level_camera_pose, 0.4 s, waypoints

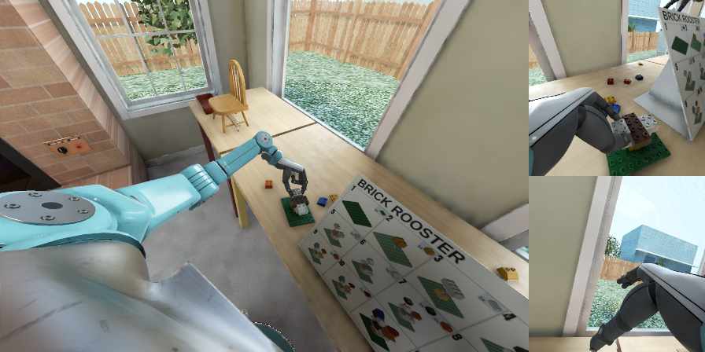R 601 271 76, 41 71 58, 87 -50 1, 96, tips 15 -12 123, 21 106 124, 4 106 125. L 119 509 409, 14 77 -62, -97 0 -22, 14, tips 15 -27 124, 15 -68 125, 7 -44 63. Base. Head 36 46. Camera 584, 0 72 69, 100 0 0
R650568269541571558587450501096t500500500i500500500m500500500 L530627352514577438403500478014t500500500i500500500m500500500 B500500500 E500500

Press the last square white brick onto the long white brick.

L529629352515577438403501478000t501484495i503516495
